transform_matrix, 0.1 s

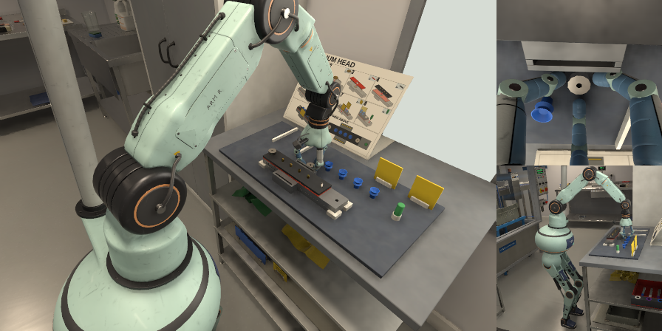R 522 53 28, 0 0 -100, 47 88 0, 37, tips 0 -26 147, 23 13 147, -23 13 146. Base. Camera -92 -391 597, 48 62 -62, 78 -62 -2
matrix: -0.880 0.475 0.001 0.522 0.475 0.880 -0.001 0.053 -0.001 0.000 -1.000 0.028; gripper: 0.037; thumb: 0.000 -0.026 0.147; index: 0.023 0.013 0.147; middle: -0.023 0.013 0.146
base: 0.000 0.000 0.000

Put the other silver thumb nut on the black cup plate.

matrix: -0.880 0.475 0.001 0.522 0.475 0.880 -0.001 0.053 -0.001 0.000 -1.000 0.029; gripper: 0.031; thumb: 0.000 -0.021 0.147; index: 0.018 0.010 0.147; middle: -0.019 0.011 0.146
